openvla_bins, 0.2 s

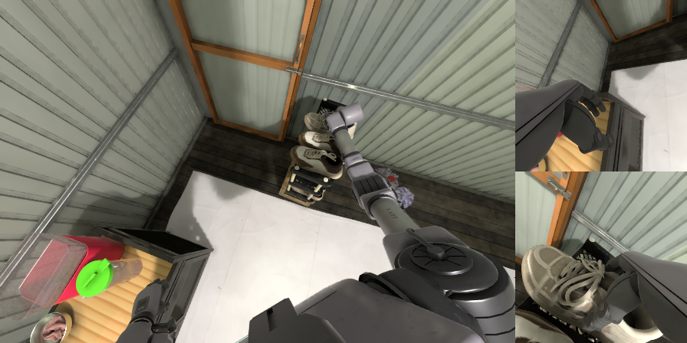R 393 -248 889, 0 36 93, 39 -86 33, 72, tips 14 0 126, 24 88 126, 5 85 125, -14 84 121, -36 83 109. L -332 449 618, -2 56 83, 40 76 -51, 42, tips 15 -18 124, 23 -75 125, 5 -75 125, -13 -75 122, -34 -75 109. Base. Head -26 69. Camera 912, 0 -36 -93

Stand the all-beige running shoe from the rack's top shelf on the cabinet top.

128 119 105 128 128 128 151 128 128 128 128 128 128 128 128 128 128 127 128 128 128 128 128 128 128 128 128 128 111 128 128 128 128 128 128 128 128 128 128 128 128 128 128 128 128 128 128 128 128
